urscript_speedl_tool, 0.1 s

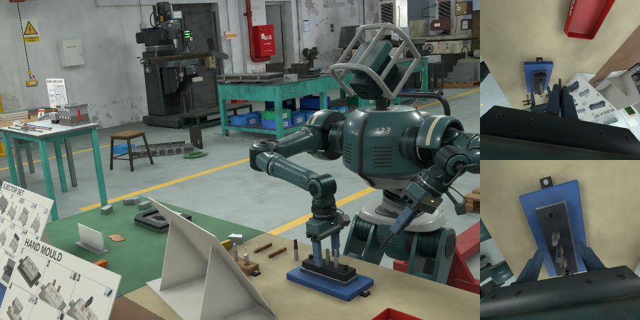R 193 626 1383, 2 100 0, -73 1 -68, 66. L 346 494 1226, -61 79 8, -63 -42 -66, 5. Base. Camera 703, -2 23 97, 100 9 0

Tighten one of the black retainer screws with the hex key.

speedl(in_tool([-0.080, -0.001, -0.151, -0.05, 0.23, 0.23]), a=5) # right
rq_move(102) # right
speedl(in_tool([-0.015, -0.003, 0.009, 0.08, 0.10, 0.01]), a=5) # left
rq_move(255) # left
set_base([0.000, 0.000, 0.00])
